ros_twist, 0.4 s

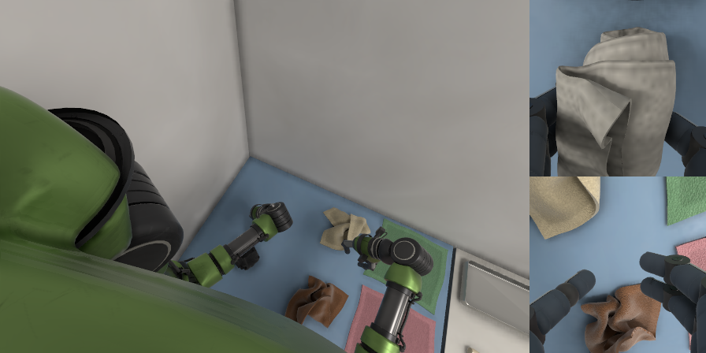R 381 -160 938, 1 0 -100, -17 -98 0, 36, tips 0 -27 145, 12 26 147, -12 26 147. L 349 188 836, 0 0 -100, 17 99 0, 22, tips 0 20 145, 12 -19 147, -12 -20 147. Base. Head 29 60. Camera 91 32 1757, 44 24 -86, 48 -88 0

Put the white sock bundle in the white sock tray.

right_twist: {linear: {x: 0.000, y: 0.000, z: 0.000}, angular: {x: 0.00, y: 0.00, z: 0.00}}
right_gripper: {position: 0.036}
right_thumb: {thumb_x: 0.000, thumb_y: 0.000, thumb_z: 0.000}
right_index: {index_x: 0.000, index_y: 0.000, index_z: 0.000}
right_middle: {middle_x: 0.000, middle_y: 0.000, middle_z: 0.000}
left_twist: {linear: {x: 0.020, y: 0.022, z: 0.081}, angular: {x: 0.00, y: 0.00, z: 0.02}}
left_gripper: {position: 0.020}
left_thumb: {thumb_x: 0.000, thumb_y: 0.000, thumb_z: 0.000}
left_index: {index_x: 0.000, index_y: 0.000, index_z: 0.000}
left_middle: {middle_x: 0.000, middle_y: 0.000, middle_z: 0.000}
cmd_vel: {linear: {x: 0.000, y: 0.000}, angular: {z: 0.000}}
head: {pan: 0.00, tilt: 0.00}
